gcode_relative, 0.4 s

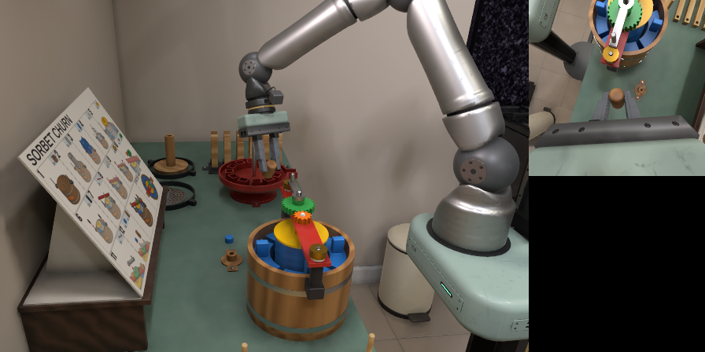R 435 -197 229, -12 38 -92, 93 36 3, 25. Base. Camera 596 734 632, -14 -90 -41, -99 14 3

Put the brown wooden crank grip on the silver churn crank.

G91 G1 X-18.8 Y51.4 Z48.9 A22.0 B8.5 C-12.0 S0.0
